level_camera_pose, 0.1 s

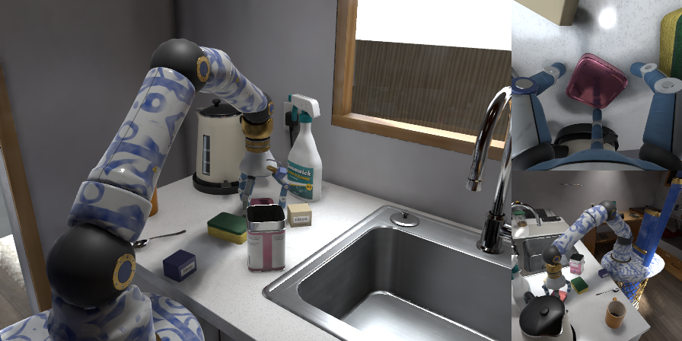R -1 511 1029, 0 100 0, -99 0 -10, 105, tips 0 -58 147, 52 32 147, -54 32 147. Camera 1438, -1 38 93, 100 2 0
R500628507500600500401500490105t500500500i500500500m500500500

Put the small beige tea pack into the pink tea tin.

R500625507500600500401500490101i498498500m503497500
